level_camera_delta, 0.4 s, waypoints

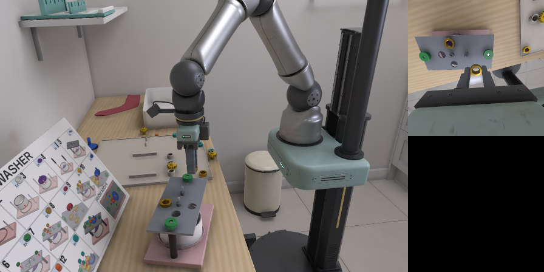R -40 399 681, 1 100 0, 9 0 100, 27. Base. Camera 1372, -1 42 91, 100 3 0

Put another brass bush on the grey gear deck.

R500517431500498501490 B500500500
